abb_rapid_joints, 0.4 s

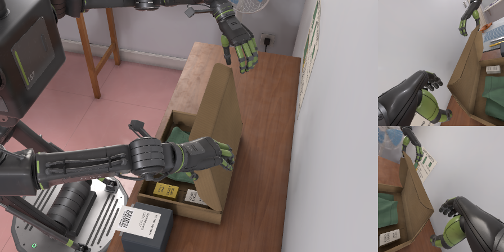R joints 104 47 -107 76 126 -36 -31, 639 -199 290, 20 21 -96, 68 68 29, 60, tips 15 10 124, 21 84 125, 4 85 125, -13 86 122, -27 85 110. L joints 72 41 -50 76 87 -61 -21, 639 196 291, 20 -20 -96, -68 68 -28, 63, tips 15 -8 124, 21 -86 125, 4 -86 125, -12 -86 122, -28 -88 109. Torso joints 411. Base. Camera 734 -757 1041, -17 66 -73, 97 25 0
T_ROB_R: MoveAbsJ [104.5,46.7,-106.8,75.6,126.1,-36.4,-31.3], vmax, fine, tool0;
T_ROB_R: g_MoveTo 60.3;
T_ROB_R: Set_thumb [15.3,9.6,124.4];
T_ROB_R: Set_index [21.1,84.4,125.3];
T_ROB_R: Set_middle [3.9,85.4,125.4];
T_ROB_R: Set_ring [-12.7,86.2,121.7];
T_ROB_R: Set_little [-26.6,84.7,110.4];
T_ROB_L: MoveAbsJ [72.2,41.3,-50.5,75.6,86.7,-61.4,-20.9], vmax, fine, tool0;
T_ROB_L: g_MoveTo 63.2;
T_ROB_L: Set_thumb [15.3,-7.7,124.4];
T_ROB_L: Set_index [21.1,-85.6,125.1];
T_ROB_L: Set_middle [4.3,-86.2,125.0];
T_ROB_L: Set_ring [-12.4,-86.2,121.9];
T_ROB_L: Set_little [-27.8,-87.7,109.3];
Set_torso [411.4];
Set_base [0.0,0.0,0.0];

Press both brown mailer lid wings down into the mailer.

T_ROB_R: MoveAbsJ [103.8,45.6,-108.1,77.9,123.8,-32.9,-28.2], vmax, fine, tool0;
T_ROB_R: Set_thumb [15.3,8.4,124.2];
T_ROB_R: Set_index [21.1,84.2,125.3];
T_ROB_R: Set_middle [3.9,84.1,125.4];
T_ROB_R: Set_ring [-12.7,85.9,121.7];
T_ROB_R: Set_little [-27.4,86.9,109.6];
T_ROB_L: MoveAbsJ [70.7,40.4,-51.3,77.4,84.5,-59.4,-18.7], vmax, fine, tool0;
T_ROB_L: g_MoveTo 61.1;
T_ROB_L: Set_thumb [15.3,-8.7,124.4];
T_ROB_L: Set_index [21.1,-84.6,125.1];
T_ROB_L: Set_middle [4.2,-85.8,125.0];
T_ROB_L: Set_ring [-12.5,-85.6,121.8];
T_ROB_L: Set_little [-27.8,-88.0,109.3];
Set_base [-0.2,0.0,0.0];
